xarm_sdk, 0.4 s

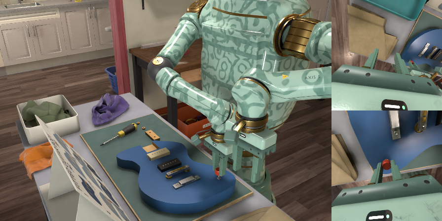R 251 144 89, 0 0 -100, 0 -100 0, 23. L 354 361 264, 0 0 -100, 9 -100 0, 46. Base. Camera 818 800 733, -44 -78 -44, -86 51 -3
right.set_servo_cartesian([250.5, 144.3, 89.3, 179.9, 0.1, -0.2])
right.set_gripper_position(178)
left.set_servo_cartesian([354.3, 360.8, 264.0, -180.0, -0.1, 5.3])
left.set_gripper_position(354)
base.move(0.0, 0.0, 0.0)

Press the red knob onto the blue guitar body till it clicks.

right.set_servo_cartesian([250.3, 144.8, 77.9, 179.9, 0.1, -0.2])
right.set_gripper_position(3)
base.move(0.0, -0.1, 0.0)
